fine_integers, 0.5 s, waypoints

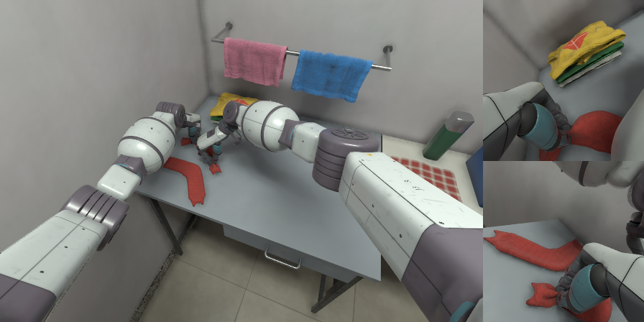R 768 126 801, 0 -1 -100, -1 100 -1, 0, tips 21 47 154, 30 64 155, 5 64 154. L 902 210 802, 0 1 -100, -98 20 0, 0, tips 21 -46 155, 30 -65 156, 6 -62 155. Base. Head 0 49. Camera 109 -1 1542, 66 0 -75, 0 -100 0
76751,12617,80137,-104,31400,-97,0,2076,4721,15405,3017,6409,15538,527,6361,15438,90195,21029,80163,-19804,24281,152,0,2145,-4628,15467,2984,-6527,15555,593,-6189,15473,0,0,0,-12,8488

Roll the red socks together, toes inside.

76731,12612,80535,-99,31419,-92,0,2297,6573,14808,2923,5099,15028,574,5944,15224,90196,21169,80563,-19809,24285,191,32,2265,-6640,14786,2919,-5257,15063,668,-5647,15226,2,2,1,-5,8479
